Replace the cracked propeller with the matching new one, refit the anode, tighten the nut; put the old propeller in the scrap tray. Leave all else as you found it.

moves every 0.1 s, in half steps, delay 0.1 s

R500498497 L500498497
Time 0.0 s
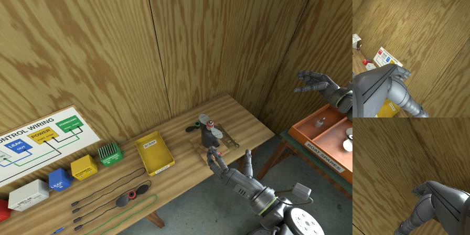C550 R603610377417524550550495586081t513490603i518589604m503590605r489590602l476588586e700613326 L528606306499515599599517498080t513510603i518411604m503411605r489410602l476412586e510576209

R500494497 L500494497
R500482497e500482500 L500482497e500484500
R502464496e500464500 L499464496e500468500
R501446494e500448500 L499446496e499452498
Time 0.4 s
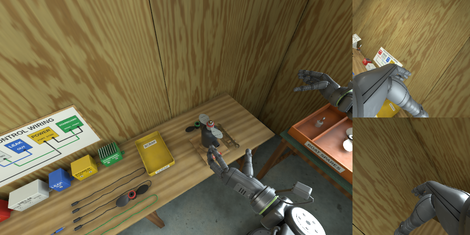C550 R602609377417524550550495586081t513490603i518589604m503590605r489590602l476588586e700612326 L528604306499515599599517498080t513510603i518411604m503411605r489410602l476412586e510576208

R501436494e499438498 L501438494e500446497
R499436496e499438498 L500438497e500446497
R500440497e499440498 L500442497e502448499
R500448497e500448500 L500448497e500450500
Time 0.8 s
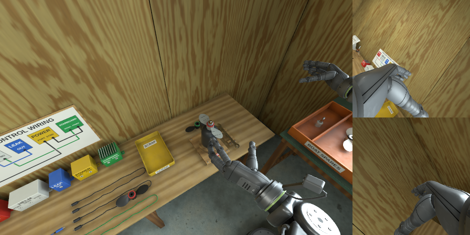C550 R603598377417524550550495586081t513490603i518589604m503590605r489590602l476588586e700602326 L528594306499515599599517498080t513510603i518411604m503411605r489410602l476412586e510567208

R500450497e500450500 L500450497e498450501
R500450497e500450500 L500450497e498450501
R500454497e500452503 L499454496e498450504
R500464497e500464503 L499466496e497456510
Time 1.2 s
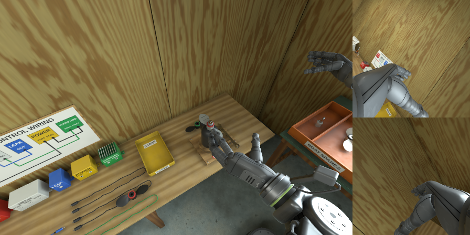C550 R603590377417524550550495586081t513490603i518589604m503590605r489590602l476588586e700593326 L528585306499515599599517498080t513510603i518411604m503411605r489410602l476412586e510558208

Re500478503
hold
hold
hold
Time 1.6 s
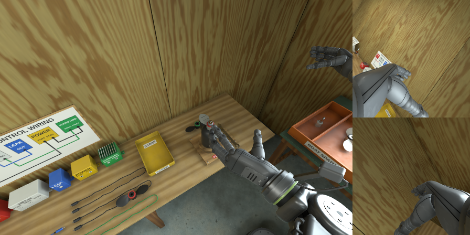C550 R602587377417524550550495586081t513490603i518589604m503590605r489590602l476588586e700589326 L527582306500515599599517498080t513510603i518411604m503411605r489410602l476412586e510552209

hold
R501498494
B504501499
B511503496
B521506492
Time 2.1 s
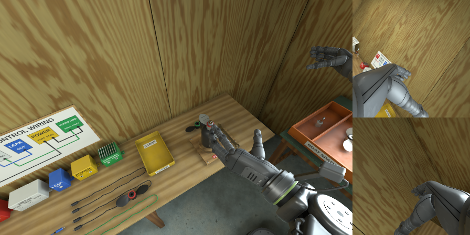C550 R603587377417524550551495586081t513490603i518589604m503590605r489590602l476588586e700589327 L527582306500515599599517498080t513510603i518411604m503411605r489410602l476412586e509553209

B530508488
B538511485
B545512483
B551514481
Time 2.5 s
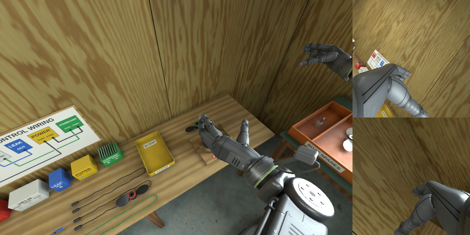C550 R597587386419524553554495584081t513490603i518589604m503590605r489590602l476588586e690588333 L519582318503515599598517494080t513510603i518411604m503411605r489410602l476412586e494553223

B555515479
B557515478
R500498497 B558515478
B557515479
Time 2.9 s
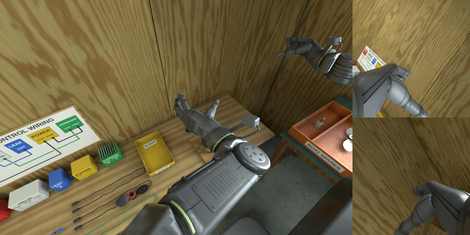C550 R588587399422524557558495581081t513490603i518589604m503590605r489590602l476588586e680589340 L506582335509515598598517489080t513510603i518411604m503411605r489410602l476412586e480553240

B554515480
B549513481
B543511483
B536510486
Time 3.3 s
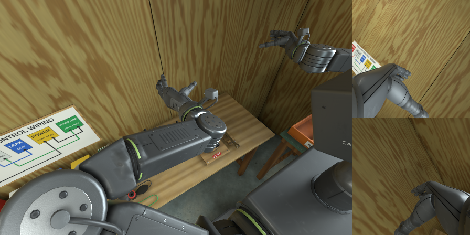C550 R578587415425524562563495578081t513490603i518589604m503590605r489590602l476588586e668589349 L493582356514515598597517483080t513510603i518411604m503411605r489410602l476412586e461553262

B528508489
B519505493
B510502497
hold
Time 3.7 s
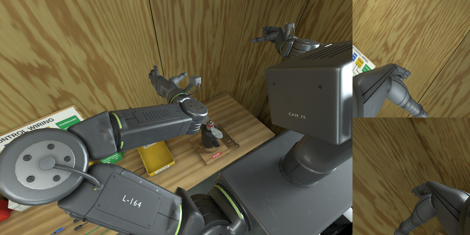C550 R574587423428524565566495575081t513490603i518589604m503590605r489590602l476588586e661590355 L487582367518515597597517480080t513510603i518411604m503411605r489410602l476412586e452552274

hold
hold
hold
hold
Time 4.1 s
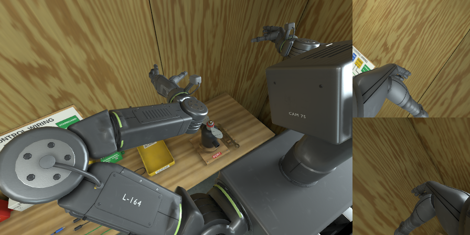C550 R575586423428524565566495575081t513490603i518589604m503590605r489590602l476588586e661589356 L488582367518515597596517480080t513510603i518411604m503411605r489410602l476412586e452553275

hold
hold
hold
hold
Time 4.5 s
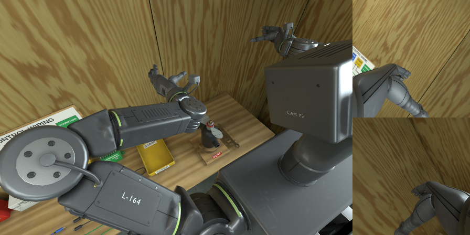C550 R574587424428524565566495575081t513490603i518589604m503590605r489590602l476588586e661589356 L487582368518515597596517480080t513510603i518411604m503411605r489410602l476412586e452553275

hold
hold
hold
hold
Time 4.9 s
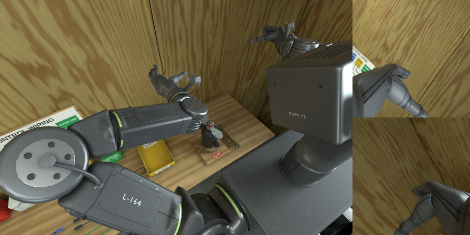C550 R574587423428524565566495575081t513490603i518589604m503590605r489590602l476588586e661589356 L487582368518515597596517480080t513510603i518411604m503411605r489410602l476412586e452553275

Rr500497501
Ri501500500m501500500r500480500l501490505
Ri502500500r501451484l504464503
Rm502500500r502450462l506447484
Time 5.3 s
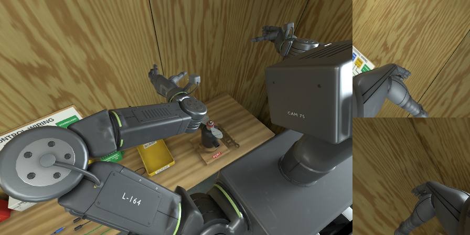C550 R574587424428524565566495575081t513490603i518589604m504590605r489576603l477582589e661589356 L487582368518515597596517480080t513510603i518411604m503411605r489410602l476412586e452553275

Rr502468457l505458462
Rr501491472l502482463
hold
Rl500500495
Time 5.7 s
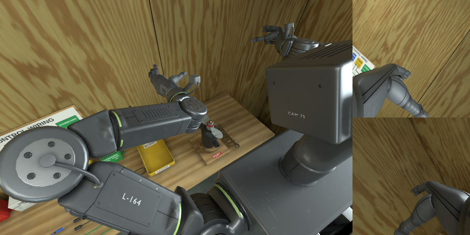C550 R574587424428524565566495575081t513490603i520589604m505590605r491533560l482532554e661589356 L487582368518515597596517480080t513510603i518411604m503411605r489410602l476412586e452553275

Rr500500498l500500498
L500502497499500498500
Rr500500498 L500512500494500495500
Rr500500498l500500499 L501526504486500491500
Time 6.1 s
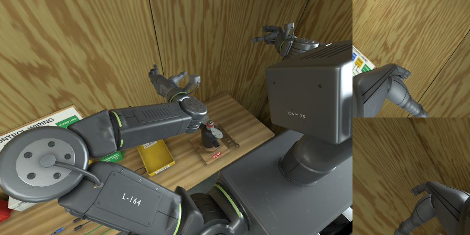C550 R574587424428524565566495575081t513489603i520589604m505590605r491533557l482532551e661589356 L487582368518516597597516480080t513510603i518411604m503411605r489410602l476412586e452553275

L501540509478500484500
L504554512469500478500
L508568511463502470500
L519580509456504463500
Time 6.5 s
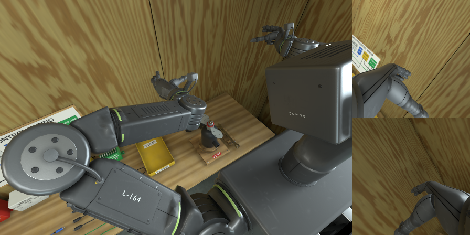C550 R574587424428524565566495575081t513489603i520589604m505590605r491533556l482532550e661589356 L488592370521529593598500478080t513510603i518411604m503411605r489410602l476412586e451554278

L531590505450504455500
L544594500447506447500
L561594495444508437500
L579586489442510428500e488530538
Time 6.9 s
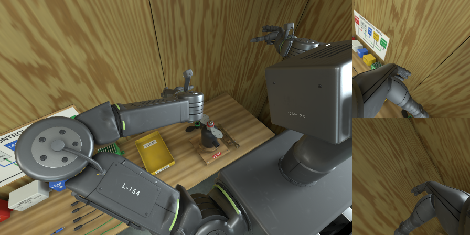C550 R574587424428524565566495575081t513489603i520589604m505590605r491533556l482532550e661589356 L494607371533546582593471480080t513510603i518411604m503411605r489410602l476412586e450557282

L597574484443510418500e490532540
L615554481444508407500e489536543
L627526481447506397500e487544544
L633494489450502388500e486550545
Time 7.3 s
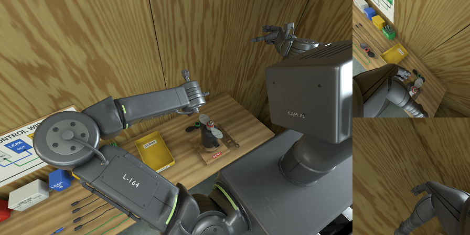C550 R574587424428524565566495575081t513489603i520589604m505590605r491533556l482532550e661589356 L515620368564546561560420497080t513510603i518411604m503410605r489410602l476412586e448564292

L630462502453496381500e487552544
L617430518456488376500e487558544
L596402539460478371500e487564544
L565386562460468371500e486570542
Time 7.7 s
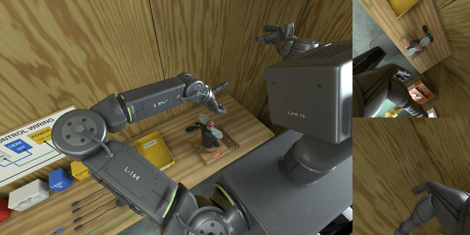C550 R574587424428524565566495575081t513489603i520589604m505590605r491533556l482532550e661589356 L535611369581514557501402522080t513510603i518411604m503410605r489410602l476412586e447570298

L525380586458456372500e490572540
L486390607456446376500e491578539
L450410621450438381500e493580535
L418444629443432388500e495584534
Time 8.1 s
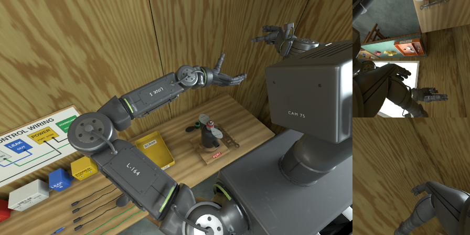C550 R574587424428524565566495575081t513489603i520589604m505590605r491533556l482532550e661589356 L539590385558477578429438534080t513510603i518411604m503410605r489410602l476412586e446580305

L396482628434432397500
L383524618427432407500e499582526
L382562603420438415500e501580522
L391596582413444422500e504578519
